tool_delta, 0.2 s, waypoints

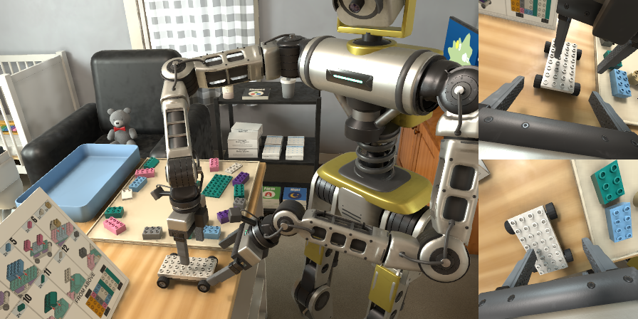R -150 624 736, 0 100 0, 30 1 95, 78. L -83 628 691, -75 64 13, 18 0 98, 110. Base. Camera 686, -3 47 88, 100 6 0

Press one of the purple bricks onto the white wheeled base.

R495538500499500517500 L490500523500500500500 B500500500
